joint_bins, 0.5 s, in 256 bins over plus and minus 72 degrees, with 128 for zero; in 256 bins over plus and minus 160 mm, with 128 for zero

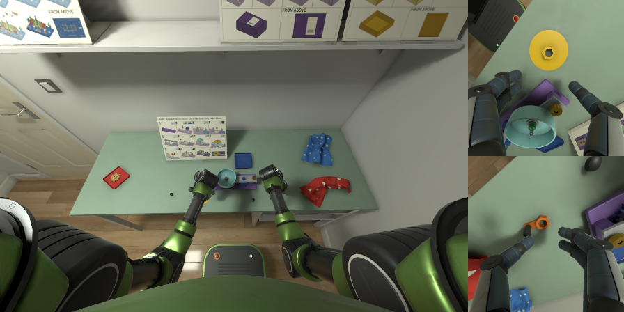R joints -9 0 83 -34 -96 -52, 467 -228 867, 20 0 -98, 41 91 8, 38, tips 0 -28 145, 12 27 146, -12 27 147. L joints -18 -5 92 -36 -69 -113, 463 162 889, -1 0 -100, 75 67 -1, 74, tips 0 46 145, 12 -46 147, -12 -46 147. Torso joints 803. Base. Head 0 57. Camera 103 0 1795, 54 0 -84, 0 -100 0

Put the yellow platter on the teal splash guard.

127 123 132 120 148 106 77 128 128 128 128 128 128 128 128 128 132 125 123 127 136 130 94 128 120 128 128 137 128 128 137 128 128 128 128 128 128 128
